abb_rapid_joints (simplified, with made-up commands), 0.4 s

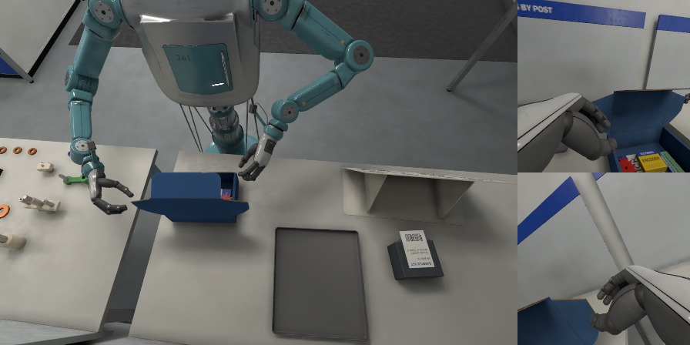R joints 20 44 -26 90 103 -21 17, 549 -215 1013, 24 91 -33, 97 -25 3, 27, tips 15 26 124, 21 68 125, 4 68 125. L joints 31 62 -55 126 15 -33 101, 444 147 1025, 20 -70 -69, -98 -14 -14, 20, tips 15 -30 124, 21 -65 125, 4 -67 125. Torso joints 405. Base. Camera 834 243 1791, -44 -5 -90, -2 100 -5
T_ROB_R: MoveAbsJ [19.6,43.7,-26.3,89.7,102.6,-21.3,17.0], v10, fine, tool0;
T_ROB_R: g_MoveTo 27.0;
T_ROB_R: Set_thumb [14.8,25.9,124.3];
T_ROB_R: Set_index [21.2,67.7,125.5];
T_ROB_R: Set_middle [4.3,68.1,125.0];
T_ROB_L: MoveAbsJ [30.9,62.2,-55.1,126.2,15.0,-33.4,101.1], v10, fine, tool0;
T_ROB_L: g_MoveTo 20.5;
T_ROB_L: Set_thumb [15.4,-30.4,123.8];
T_ROB_L: Set_index [20.9,-64.7,125.1];
T_ROB_L: Set_middle [4.2,-67.0,125.3];
Set_torso [404.6];
Set_base [0.0,0.0,0.0];

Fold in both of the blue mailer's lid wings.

T_ROB_R: MoveAbsJ [19.7,43.7,-26.3,89.6,102.7,-21.3,16.9], v10, fine, tool0;
T_ROB_R: g_MoveTo 26.5;
T_ROB_R: Set_thumb [14.7,26.2,124.4];
T_ROB_R: Set_index [21.1,67.4,125.7];
T_ROB_R: Set_middle [4.3,68.4,125.0];
T_ROB_L: MoveAbsJ [35.4,64.8,-59.7,109.3,32.5,-8.7,100.0], v200, fine, tool0;
T_ROB_L: g_MoveTo 27.1;
T_ROB_L: Set_thumb [15.3,-25.7,124.8];
T_ROB_L: Set_index [21.2,-67.5,125.9];
T_ROB_L: Set_middle [4.2,-68.1,125.8];
Set_base [0.0,0.1,0.0];
